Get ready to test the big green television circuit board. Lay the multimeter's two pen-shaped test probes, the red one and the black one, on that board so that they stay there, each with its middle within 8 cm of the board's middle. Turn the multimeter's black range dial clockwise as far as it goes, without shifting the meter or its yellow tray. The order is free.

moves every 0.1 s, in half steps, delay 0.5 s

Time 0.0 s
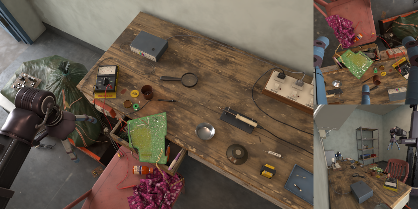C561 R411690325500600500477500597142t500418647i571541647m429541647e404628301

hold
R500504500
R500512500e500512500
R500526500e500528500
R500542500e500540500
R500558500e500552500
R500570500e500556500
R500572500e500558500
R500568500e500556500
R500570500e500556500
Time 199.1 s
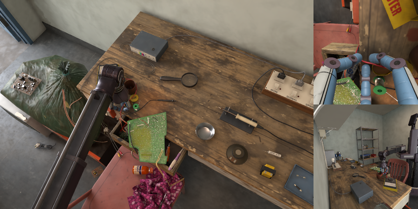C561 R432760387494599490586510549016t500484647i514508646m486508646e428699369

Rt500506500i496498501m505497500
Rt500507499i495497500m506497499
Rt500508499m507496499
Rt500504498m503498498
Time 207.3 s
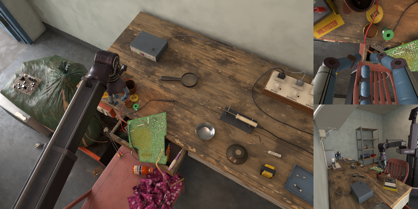C561 R433737386494599491555495417019t500482647i515509647m485509646e429676368

R562500494502510498500t500492500i508504500m493504500
R607500486504516497500t500487500i512507500m488507500
R637500480504522497500t500484500i515509500m485509500
R654500473504524497500t500482500i516509500m484509500
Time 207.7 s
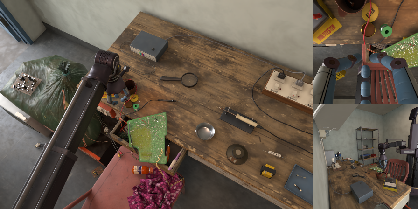C561 R433737386494599490547494412019t500482647i515509647m485509646e429676368

R659500469503526496500i512507500m488507500
R658500463503526496500
R658500457505526495500
R657500451505526495500
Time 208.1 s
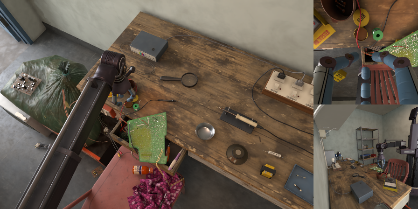C561 R441737385494599491543495410033t500475647i521512646m479512646e436676367

R656500447505524495500
R654500441503524496500
R651500438503524496500
R649500434503526496500
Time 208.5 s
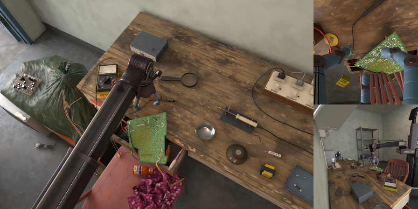C561 R467737380495600494529496404069t500457647i536521647m463521646e459676361

R646500428503526496500
R645500424503524496500
R643500420503524496500
R640500417503524496500
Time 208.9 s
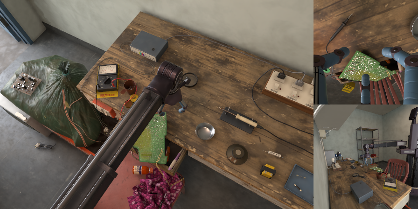C561 R494737372496600498514499401070t500457647i537522647m462522646e482676352

R638500413501524496500
R635500407501524496500
R632500404501524496500
R628500400503524496500
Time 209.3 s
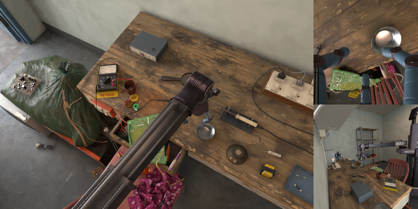C561 R519737360498600501499501400070t500457647i537522647m462522646e504676340

R625498397503524494500
R623500393503524494500
R618498389501524496500
R609500395501522496500
